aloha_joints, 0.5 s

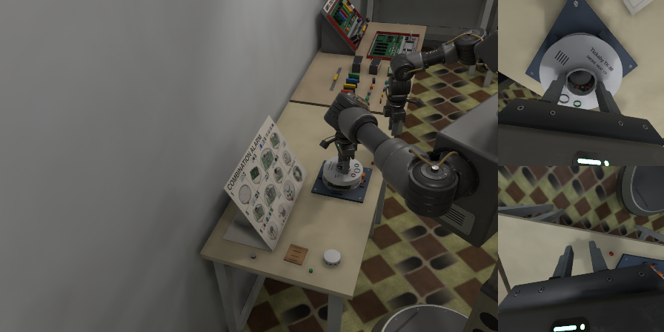R joints 90 32 -112 82 -68 3 85, 574 -297 107, 0 0 -100, -82 58 0, 30. L joints 90 -13 -127 56 -57 19 -136, 575 -14 81, 0 0 -100, 86 -51 0, 57. Torso joints 807. Base. Camera -306 984 1227, 64 -41 -65, -60 -79 -9
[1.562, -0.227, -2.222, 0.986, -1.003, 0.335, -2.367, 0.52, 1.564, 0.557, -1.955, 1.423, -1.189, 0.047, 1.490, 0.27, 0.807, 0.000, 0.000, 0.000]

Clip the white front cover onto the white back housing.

[1.532, -0.231, -2.242, 0.959, -0.985, 0.329, -2.378, 0.44, 1.564, 0.558, -1.955, 1.424, -1.189, 0.047, 1.491, 0.27, 0.807, 0.000, 0.000, 0.000]
